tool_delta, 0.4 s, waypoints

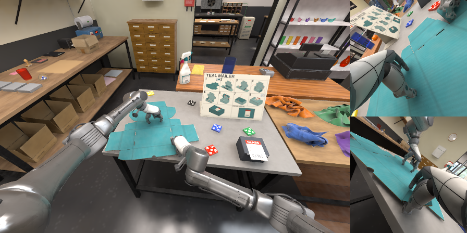R -2 651 447, -18 92 35, -41 -39 82, 20, tips 15 25 122, 17 76 124, 7 47 81, -11 43 72. L -133 646 656, -1 100 10, -97 2 -22, 41, tips 12 -10 134, 16 -87 136, 7 -47 74, -11 -44 66. Base. Head 3 42. Camera 664, 0 67 74, 100 0 0

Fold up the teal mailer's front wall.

R530525480505497506499t500500500i499500500m500500500r500500500 L504502516501501500506t499503500i500493500m500500497r500499498 B500500500
